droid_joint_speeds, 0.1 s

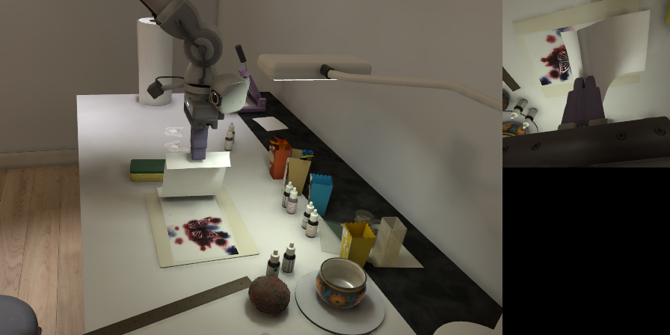R joints 16 56 -1 76 2 48 -17, 599 -176 171, -1 0 -100, 3 100 0, 2. Torso joints 185. Camera 388 -983 591, 34 82 -47, 94 -33 10

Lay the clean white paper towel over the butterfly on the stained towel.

[0.22, 0.36, 0.01, -0.30, -0.01, -0.07, -0.20, 1.00, 0.000]
